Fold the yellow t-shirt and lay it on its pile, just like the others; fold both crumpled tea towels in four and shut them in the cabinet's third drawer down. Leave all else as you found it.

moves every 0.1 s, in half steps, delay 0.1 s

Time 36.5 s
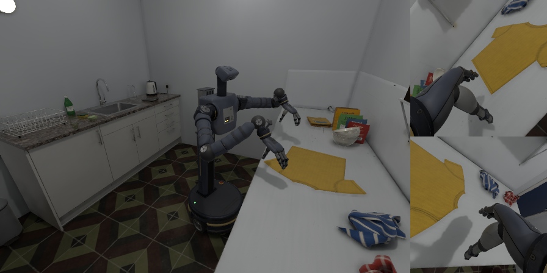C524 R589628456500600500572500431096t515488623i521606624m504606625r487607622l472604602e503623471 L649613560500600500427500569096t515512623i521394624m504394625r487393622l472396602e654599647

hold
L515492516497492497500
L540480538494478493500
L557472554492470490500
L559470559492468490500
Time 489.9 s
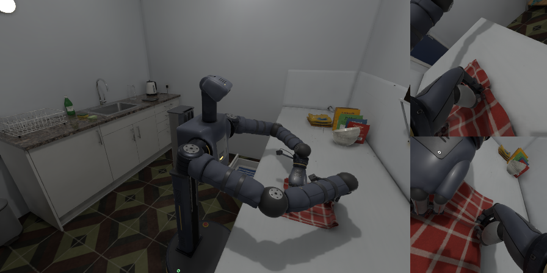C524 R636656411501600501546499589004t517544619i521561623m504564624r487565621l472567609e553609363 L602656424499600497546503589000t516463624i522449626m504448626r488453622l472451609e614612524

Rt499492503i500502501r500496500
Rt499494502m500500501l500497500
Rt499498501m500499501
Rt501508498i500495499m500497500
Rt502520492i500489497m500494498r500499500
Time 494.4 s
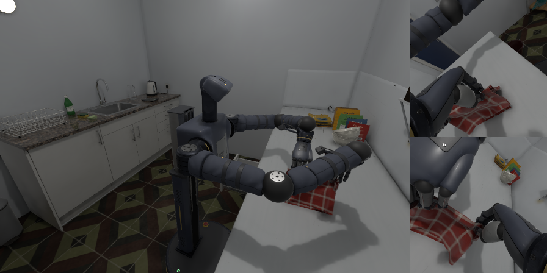C524 R634620409500600500544500590000t517546622i521559626m504555624r487551621l473553609e553589362 L600619424500600500543500590000t516463624i522449626m504448626r488453622l472451609e617593519

R495438498e501462507 L494438499
R496450500 L496452500
R497478501 L498478499
R500496500
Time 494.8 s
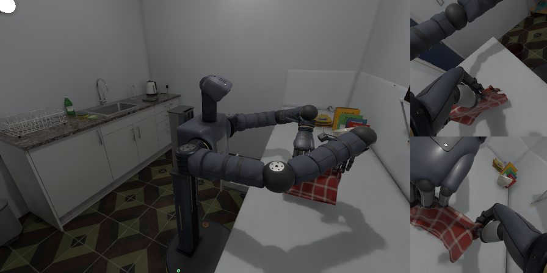C524 R633609408500600500543500590000t517546622i521559626m504555624r487551621l473553609e553583363 L599607424500600500543500590000t516463624i522449626m504448626r488453622l472451609e617588518

hold
L500500500
R498500499
hold
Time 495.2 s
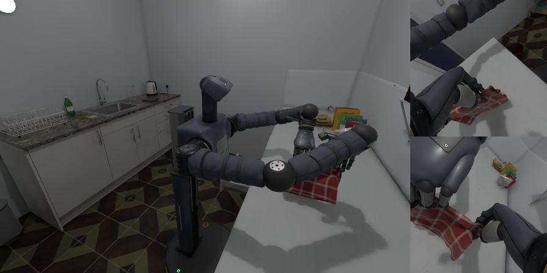C524 R633609408500600500543500590000t517546622i521559626m504555624r487551621l473553609e553583363 L599607424500600500543500590000t516463624i522449626m504448626r488453622l472451609e617588517

hold
hold
hold
hold
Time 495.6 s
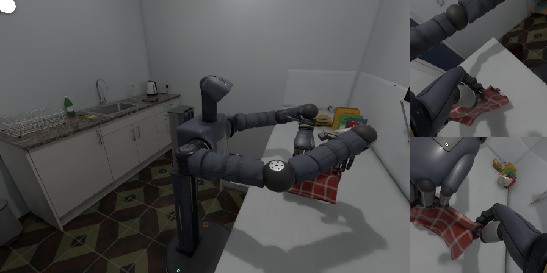C524 R633609408500600500543500590000t517546622i521559626m504555624r487551621l473553609e553583363 L599607424500600500543500590000t516463624i522449626m504448626r488453622l472451609e617588517

hold
hold
hold
hold
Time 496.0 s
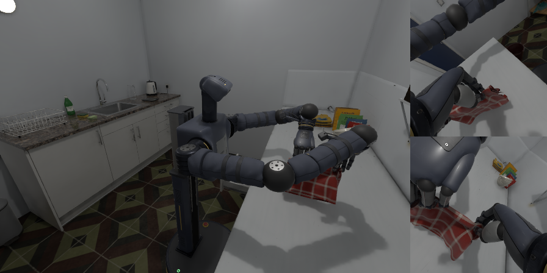C524 R633609408500600500543500590000t517546622i521559626m504555624r487551621l473553609e553583363 L599607424500600500543500590000t516463624i522449626m504448626r488453622l472451609e617588517

hold
hold
hold
hold
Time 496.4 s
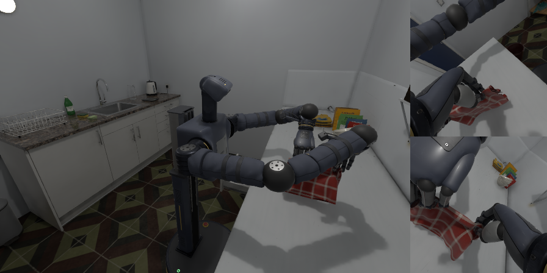C524 R633609408500600500543500590000t517546622i521559626m504555624r487551621l473553609e553583363 L599607424500600500543500590000t516463624i522449626m504448626r488453622l472451609e617588517

hold
hold
hold
hold
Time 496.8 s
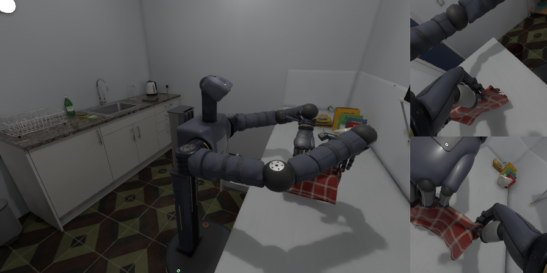C524 R633609408500600500543500590000t517546622i521559626m504555624r487551621l473553609e553583363 L599607424500600500543500590000t516463624i522449626m504448626r488453622l472451609e617588517

hold
hold
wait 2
B499500499
B496500494
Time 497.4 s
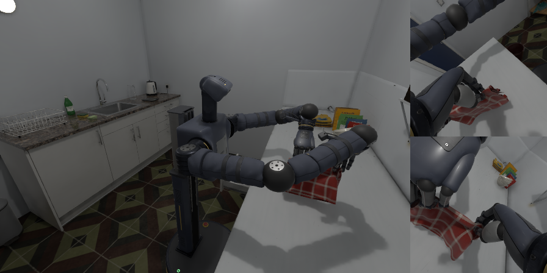C524 R633609408500600500543500590000t517546622i521559626m504555624r487551621l473553609e553583363 L599607424500600500543500590000t516463624i522449626m504448626r488453622l472451609e617588517

B490500487
B485500480
R494496499 B479500473
B474501466
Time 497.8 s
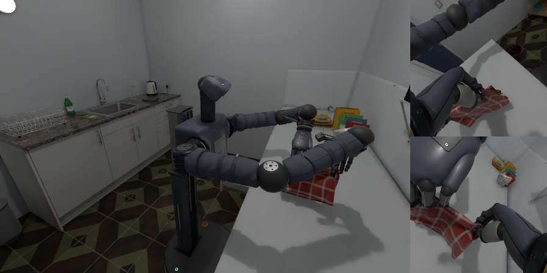C524 R626609405500600500547500588000t517546622i521559626m504555624r487551621l473553609e542583363 L594607422500600500547500588000t516463624i522449626m504448626r488453622l472451609e614588514

B469501459
R496498498 L496498498 B465501455
B460502450
B456502443
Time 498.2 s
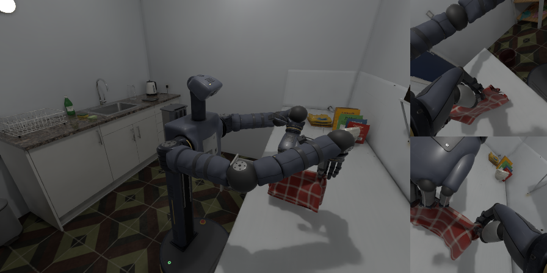C524 R606609395500600500558500582000t517546622i521559626m504555624r487551621l473553609e515583365 L575607416500600501558500582000t516463624i522449626m504448626r488453622l472451609e607588504

B452503438
R497498501 B448503434
B445504430
L497500503498500499500 B442504427
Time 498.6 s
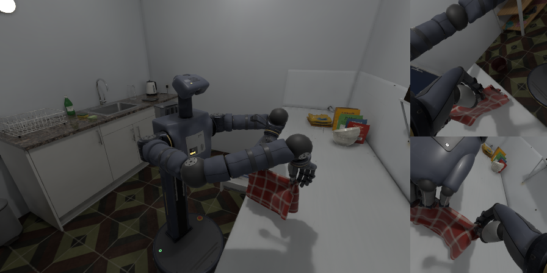C524 R577609387500600500571500571000t517546622i521559626m504555624r487551621l473553609e486583371 L550607413500600501571500571000t516463624i522449626m504448626r488453622l472451609e597588496

B440504424
B438505421
R499498502 L501498503 B436505418
B435505418
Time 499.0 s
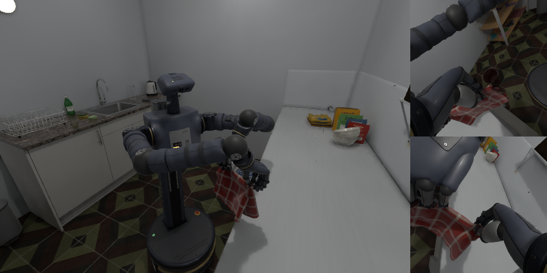C524 R529609385500600500587500550000t517546622i521559626m504555624r487551621l473553609e432583396 L510607417500600500587500550000t516463624i522448626m504448626r488453622l472451609e575588483

B434505418
B434506415
B434506416
B435506418
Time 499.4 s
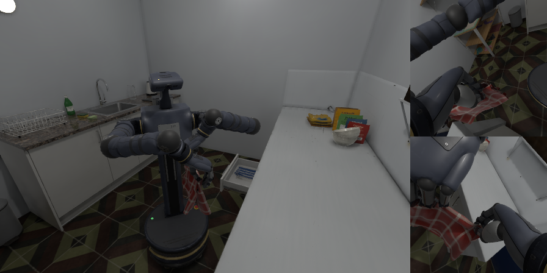C524 R483609394500600500597500526000t516546622i521559626m504555624r487551621l473553609e393583430 L473607430500600500597500526000t517463624i522448626m504448626r488453622l472451609e553588478

B436505421
B437505422
B439505424
B442505426
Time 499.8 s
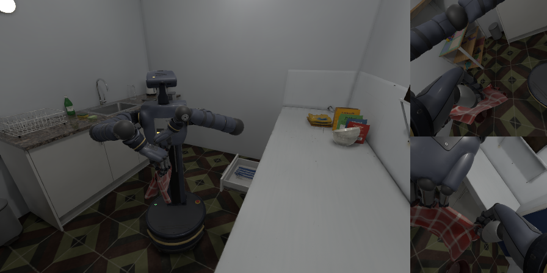C524 R444609415500600500600500502000t516546622i521559626m504555624r487551621l473553609e365583471 L443607452500600500600500502000t517463624i522448626m504448626r488453622l472451609e532588479

B445505430
B447504435
R504500500 B451504440
B455503445
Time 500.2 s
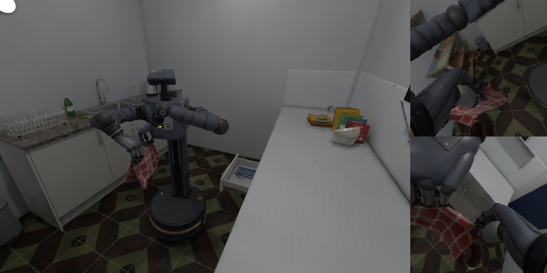C524 R414609440500600500598500481000t516546622i521559626m504555624r487551621l473553609e349583510 L421607476500600500598500481000t517463624i522448626m504448626r488453622l472451609e515588483

L503500499 B459503450
B463503456
B468502462
R501502498 L501500498 B474502471
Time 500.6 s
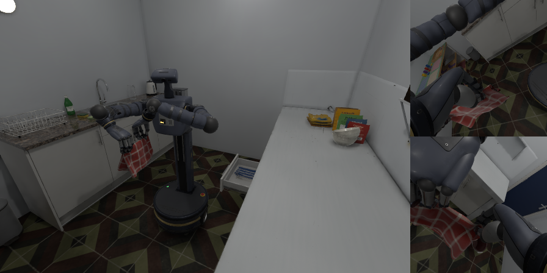C524 R396609462500600500594500465000t516546622i521559626m504555624r487551621l473553609e343583540 L409607497500600500594500465000t517463624i522448626m505448625r488453622l472451609e503588488

R503502497 B479501478
B484501483
R504502495 L502502496 B489501489
R502500496 B494501494
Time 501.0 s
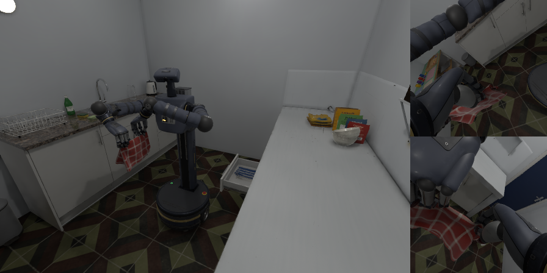C524 R390609472500600500591500459000t516546622i521559626m504555624r487551621l473553609e343583550 L405607506500600500591500459000t517463624i522448626m505448625r488453622l472451609e499588491

L501500498 B495501498
B488501498
B476501499
R500496509500500500500 B462501503
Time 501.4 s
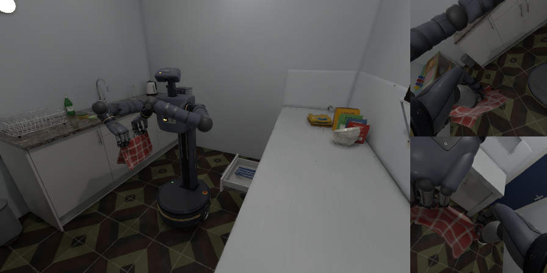C524 R389610476500600500590500457000t516546622i521559626m504555624r487551621l473553609e345583559 L405608510500600500590500457000t517463624i522448626m505448625r488453622l472451609e499588496

B452500508
R509492513 B444500509
B439499510
B437499509
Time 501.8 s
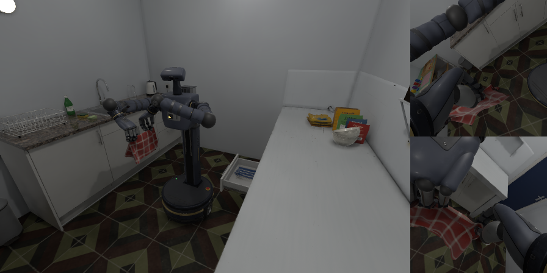C524 R399609497500600500590500457000t516546622i521559626m504555624r487551621l473553609e355583579 L414607531500600500590500457000t517463624i522448626m505448625r488453622l472451609e510588516

R496502498 B438499507
B442498506
B449498506
B459498503
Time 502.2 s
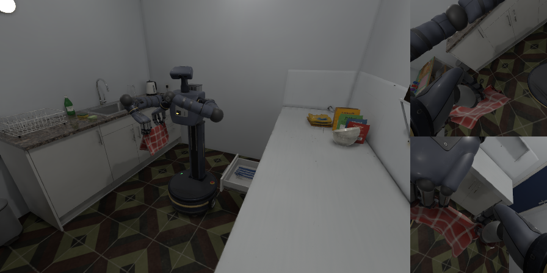C524 R412609520500600500591500458000t516546622i521559626m504555624r487551621l473553609e367583601 L427607554500600500591500458000t517463624i522448626m505448625r488453622l472451609e522588539

B470498501
B483498501
B495498500
B501498503
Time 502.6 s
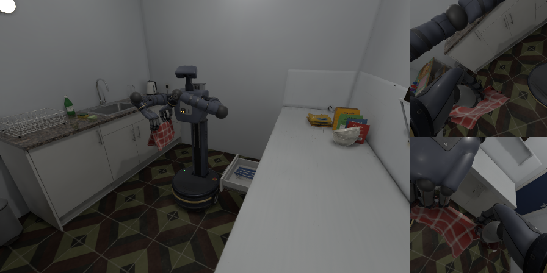C524 R418608530500600500591500458000t516546622i521559626m504555624r487551621l473553609e371583608 L433607564500600499591500458000t517463624i522448626m505448625r488453622l472451609e527588547

B501498510
B500498518
B500498525
R505498502 L505498502 B500498532
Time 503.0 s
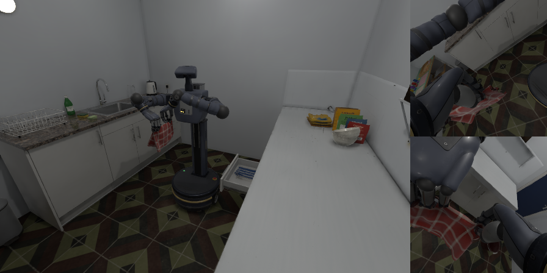C524 R423609527500600500592500462000t516546622i521559626m504555624r487551621l473553609e374583603 L437607561500600500592500462000t517463624i522448626m505448625r488453622l472451609e533588550

R503500499 L503500499500498500500 B500498539
B500498546
R503500499 B500498551
B500498556
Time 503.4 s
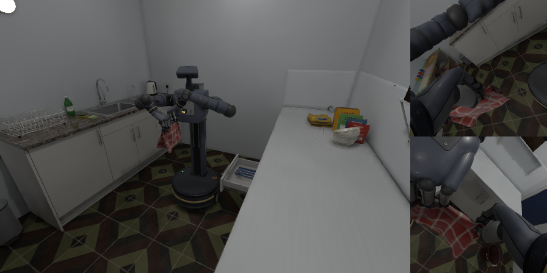C524 R438609523500600500596500472000t516546622i521559626m504555624r487551621l473553609e381583594 L448607558500600500596500473000t517463624i522448626m505448625r488453622l472451609e544588556

B500499561
L502500501 B500499566
B500498570
B500498574
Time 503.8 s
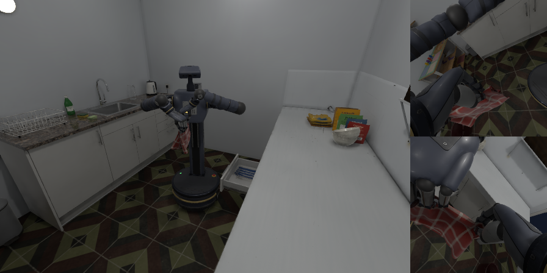C524 R466609519500600500599500490000t516546622i521559626m504555624r487551621l473553609e396583579 L469607556500600500600500490000t517463624i522448626m505448625r488453622l472451609e563588572

B501498577
R501498503500498500500 B501498580
B501498583
B501498584
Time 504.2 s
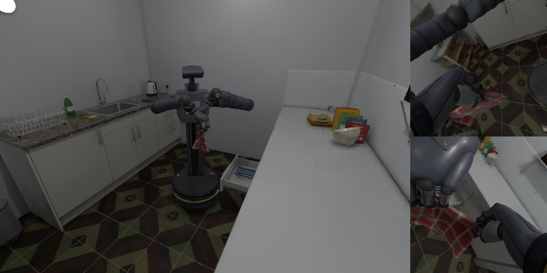C524 R505609523500600500599500517000t516546622i521559626m504555624r487551621l473553609e426583561 L499607560500600500599500517000t517463624i522448626m505448626r488453622l472451609e588588603

B501498584
B501498585
B501498585
B501498584
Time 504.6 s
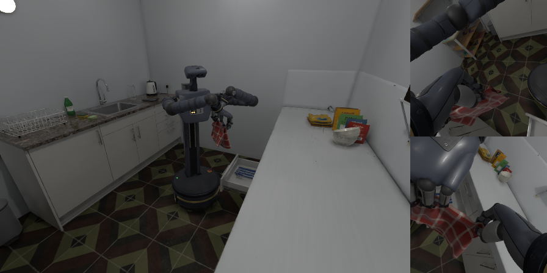C524 R541609537500600500591500541000t516546622i521559626m504555624r487551621l473553609e455583553 L526607570500600500591500541000t517463624i522448626m505448626r488453622l472451609e601588635

Ri499481492 B501498583
B501498581
B501498579
B502498576
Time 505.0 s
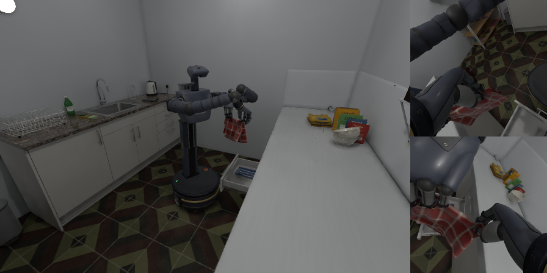C524 R572609558499600500578500563000t517546622i522559626m504555624r487551621l473553609e484583553 L548607587500600500578500562000t517463624i522448626m505448626r488453622l472451609e605588668

B502498572
B502498569
B502497564
B502497559
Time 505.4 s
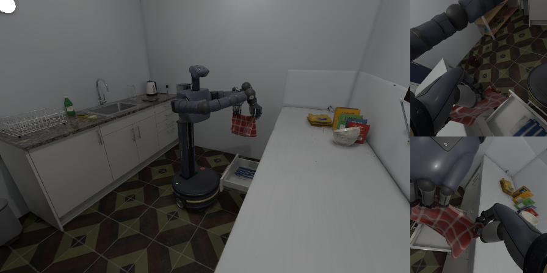C524 R593609582499600500563500578000t517546622i522559626m504555624r487551621l473553609e508583558 L564607606500600500563500578000t517463624i522448626m505448626r488453622l472451609e603588696

B502497555
B502497549
R499500497 B502497543
L499500497 B502497537
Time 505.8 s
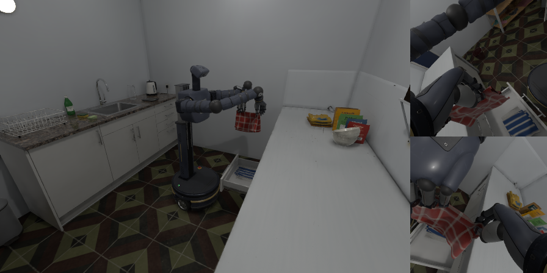C524 R605609603500600500550500587000t517546622i522559626m504555624r487551621l473553609e524583565 L573607621500600500550500587000t517463624i522448626m505448626r488453622l472451609e597588715

B502497531
B501497524
B501497517
R497498497500502500500 L498498499 B501497509
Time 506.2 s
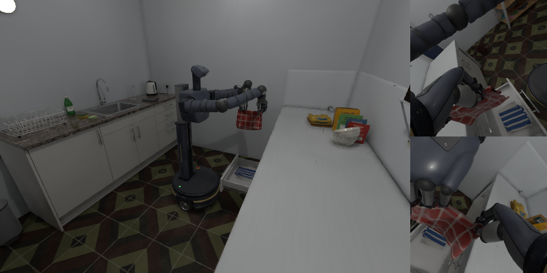C524 R611609614499600500542500591000t517546622i522559626m504555624r487551621l473553609e532583569 L577607630500600500542500591000t517463624i522448626m505448626r488453622l472451609e594588724

hold
R499500497
hold
hold
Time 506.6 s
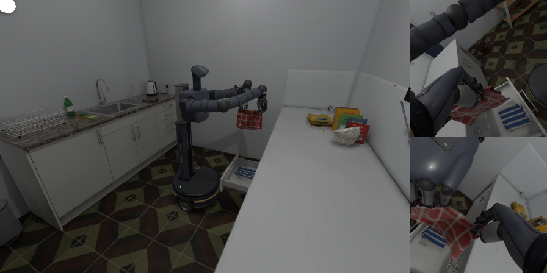C524 R611609615499600500542500591000t517546622i522559626m504555624r487551621l473553609e533583569 L578607630500600500541500591000t517463624i522448626m505448626r488453622l472451609e594588725

B500500500
hold
hold
hold
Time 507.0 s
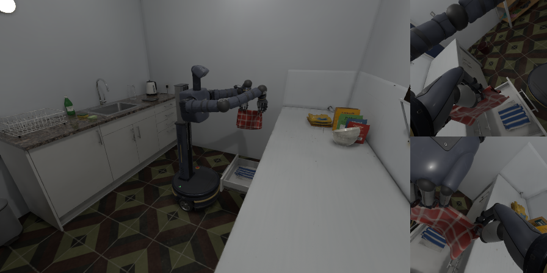C524 R611609615499600500542500591000t517546622i522559626m504555624r487551621l473553609e533583569 L578607631500600500541500591000t517463624i522448626m505448626r488453622l472451609e594588725

hold
R500502500 L500502500
R500506500e500508500 L500506500e500508500
R500514500e500514500 L500514500e500514500
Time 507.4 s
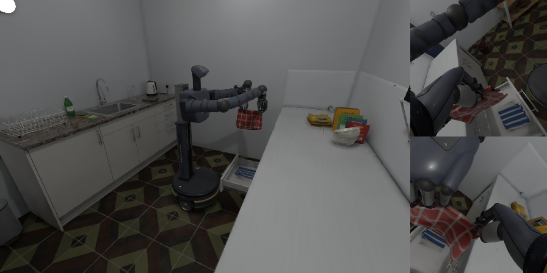C524 R611609615500600500542500591000t517546622i522559626m504555624r487551621l473553609e533584569 L578607631500600500541500591000t517463624i522448626m505448626r488453622l472451609e594588725

R500520500e500520500 L498520499e500520500
R500526500e500526500 L500526500e500526500
R498532499e498532499 L500532500e500532500
R498538499e500540500 L500538500e500540500
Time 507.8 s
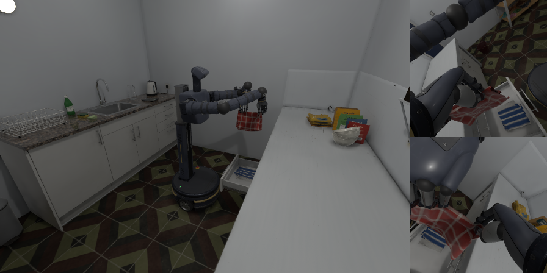C524 R611613615500600500542500591000t517546622i522559626m504555624r487551621l473553609e533587569 L578612631500600500541500591000t517463624i522448626m505448626r488453622l472451609e594592725

R500544500e500544500 L500544500e500544500
R500550500e501546498 L500550500e499546502
R500548500e499544497 L499548502e499544502
R500540500e500540500 L498540499e500540500
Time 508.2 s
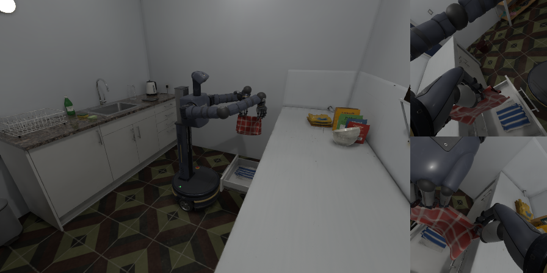C524 R611624615499600500542500591000t517546622i522559626m504555624r487551621l473553609e532599569 L578623631500600500541500591000t517463624i522448626m505448626r488453622l472451609e594604725

R500538500e500540500 L498538499e500540500
R500534500e500536500 L500534500e500534500
R500530500e500530500 L500528500e500530500
R499530502e500528500 L500530500e500530500
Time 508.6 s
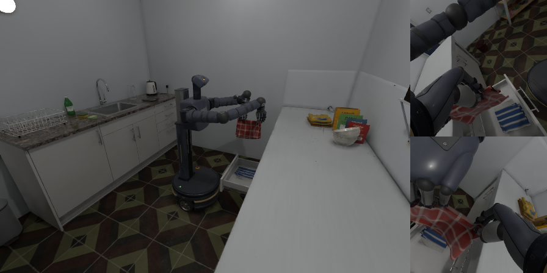C524 R611632615500600500542500591000t517546622i522559626m504555624r487551621l473553609e533607569 L578631631500600500541500591000t517463624i522448626m505448626r488453622l472451609e594611725

R497528501e500530500 L498530499e500530500
R498530499e500534500 L500532500e500532500
R501534498e500534500 L500534500e500534500
R500534500e500532500 L500532500e500534500
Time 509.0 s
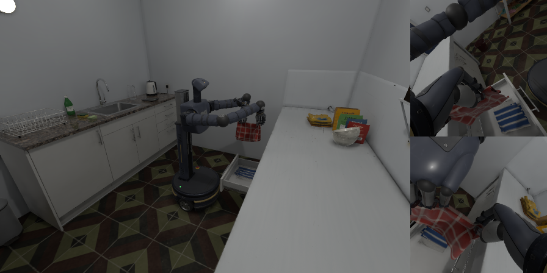C524 R611638615500600500542500591000t517546622i522559626m504555624r487551621l473553609e533612569 L578637631500600500541500591000t517463624i522448626m505448626r488453622l472451609e594616725

R499534502e500534500 L499534502e500534500
R500532500e500534500 L499532502e497534501
R500536500e500536500 L500534500e500534500
R500530500e500532500 L500530500e498532499
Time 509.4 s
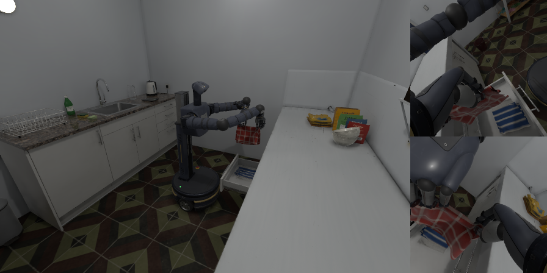C524 R611647615500600500542500591000t517546622i522559626m504555624r487551621l473553609e533621569 L578645631500600500541500591000t517463624i522448626m505448626r488453622l472451609e594626725

R500532500e500532500 L498532499e500532500
R498528499e500530500 L498530499e500530500
R498532499e500534500 L500534500e500534500
R500536500e500536500 L500536500e500536500
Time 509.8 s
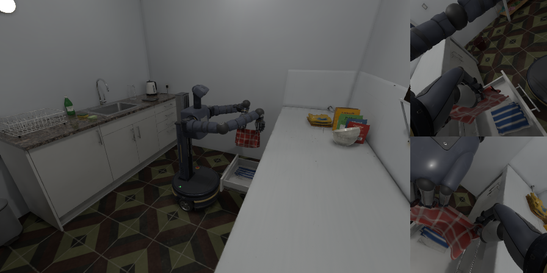C524 R611653615500600500542500591000t517546622i522559626m504555624r487551621l473553609e533628569 L578652631500600500541500591000t517463624i522448626m505448626r488453622l472451609e594633725

R500536500e500536500 L500536500e500536500
R499534502e500534500 L500532500e500534500
R500534500e500534500 L500534500e500534500
R500530500e500530500 L498530499e498532499
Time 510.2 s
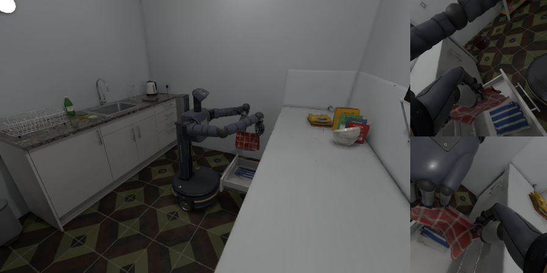C524 R611661615499600500542500591000t517546622i522559626m504555624r487551621l473553609e533636569 L578660631500600500541500591000t517463624i522448626m505448626r488453622l472451609e594640725

R500532500e500534500 L500534500e497534501
R500536500e500538500 L500536500e497536501
R500540500e500540500 L500538500e500540500
R500538500e500538500 L500538500e500538500
